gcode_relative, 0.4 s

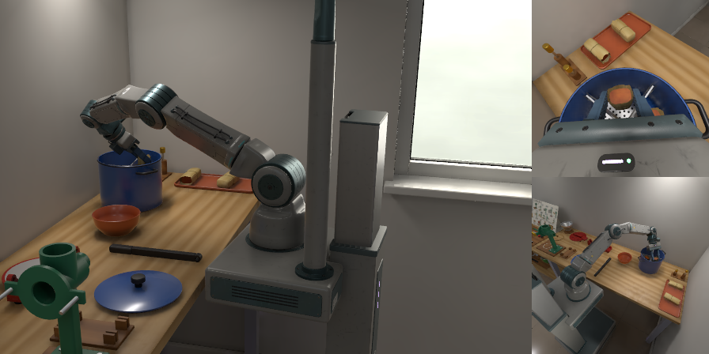R 624 -322 998, -39 -56 -73, -82 57 0, 44. Base. Camera -390 1454 1590, 30 -90 -31, -95 -32 1

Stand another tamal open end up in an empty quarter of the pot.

G91 G1 X0.2 Y-0.3 Z-12.4 A0.0 B0.0 C0.0 S34.4
